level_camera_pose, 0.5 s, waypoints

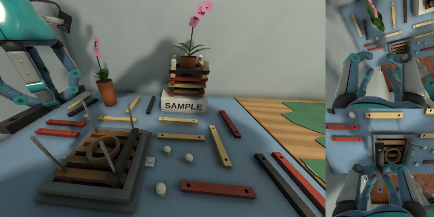R -183 83 161, -1 100 0, 64 1 -77, 20, tips 0 -17 122, 17 0 122, 0 17 123, -17 0 122. L -250 -82 302, 0 100 0, 91 0 42, 43, tips 0 28 123, 28 0 123, 0 -28 123, -28 0 123. Base. Head -25 33. Camera 245, 0 54 84, 100 0 0
R454521290499600500564501423020t500500500i500500500m500500500r500500500 L437479326500600500591500542043t500500500i500500500m500500500r500500500 B500500500 E500500

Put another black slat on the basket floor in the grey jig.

R454523291499600500564501423006t500514493i481499490m499478488r520499489 L437479326500600500591500542044t500500499
